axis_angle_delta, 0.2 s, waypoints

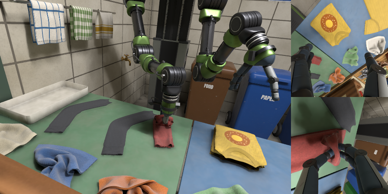R 439 136 865, -56 -19 -81, -77 -26 59, 4, tips 0 -18 145, 12 3 147, -12 3 146. L 484 435 1082, 12 12 -98, 71 69 17, 126, tips 0 75 145, 12 -74 147, -12 -74 147. Base. Camera 1111 264 1273, -86 -29 -43, -36 93 8

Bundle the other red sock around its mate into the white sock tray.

right position: 1.1 0.2 -1.7; rotation: -0.33 0.94 0.05 7.8; gripper: 0.0; thumb: 0.0 1.0 -0.3; index: 0.0 -0.9 -0.4; middle: 0.0 -0.8 -0.3
left position: 0.0 0.0 0.0
base: 0.0 0.0 0.0
